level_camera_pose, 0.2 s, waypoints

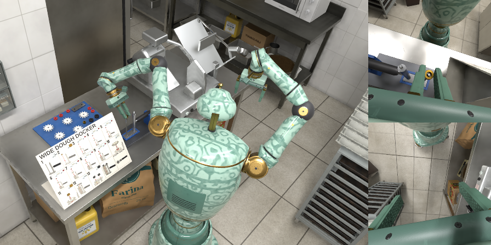R 417 1039 1256, 0 100 0, -91 0 41, 110. L -169 1310 1329, 54 74 -41, -60 -1 -80, 17. Base. Camera 1498, 8 71 70, 99 -11 0
R604760564500600500409500541110 L458828582554574459440499420017 B500500500

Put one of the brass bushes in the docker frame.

L458831582554574459440499420013
